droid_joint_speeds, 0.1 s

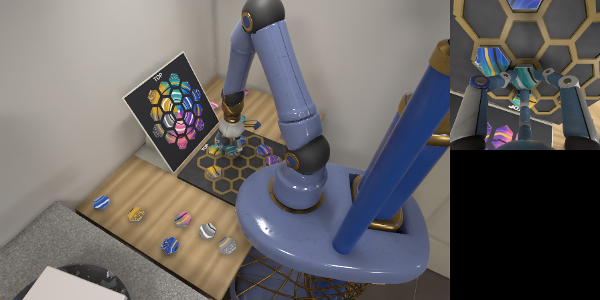R joints 44 31 -3 133 8 16 -124, 289 -239 40, 1 0 -100, 35 94 1, 35, tips 0 -25 146, 22 12 146, -23 12 146. Torso joints 580. Base. Camera 168 542 892, 12 -66 -74, -99 -17 -1

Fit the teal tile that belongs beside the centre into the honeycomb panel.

[-0.02, -0.07, -0.02, 0.00, -0.01, 0.06, 0.01, 0.69, 0.000, -0.013, 0.001, 0.012, 0.005, 0.001, -0.011, 0.005, -0.003, 0.000, 0.000, 0.000, 0.00]
